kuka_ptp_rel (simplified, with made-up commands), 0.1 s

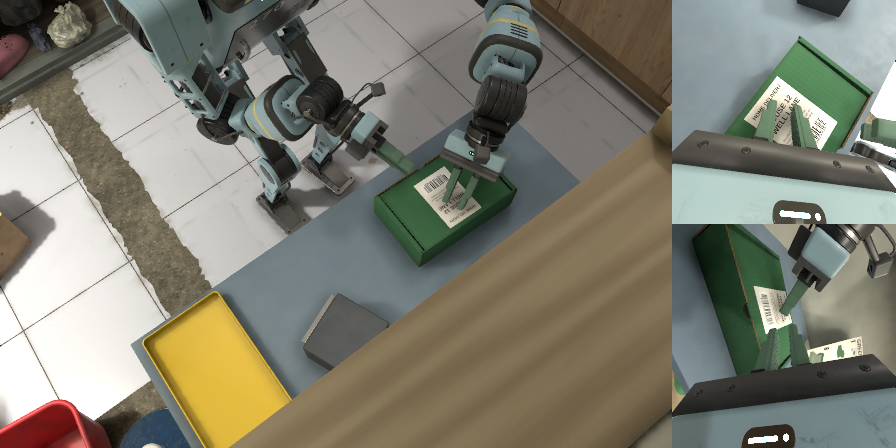R joints 30 -5 -31 129 -20 -61 -71, 511 -47 891, 92 22 -32, 34 -4 94, 15. L joints 98 19 -70 78 81 -61 -21, 616 -16 866, 18 -59 -79, -95 -30 0, 21. Torso joints 377. Base. Camera 891 -486 1914, -34 23 -91, 66 75 -6

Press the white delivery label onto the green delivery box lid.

R: PTP_REL {A1 3.19, A2 -1.61, A3 4.20, A4 1.55, A5 2.61, A6 -8.66, A7 0.23}
R: GRIP(22.2)
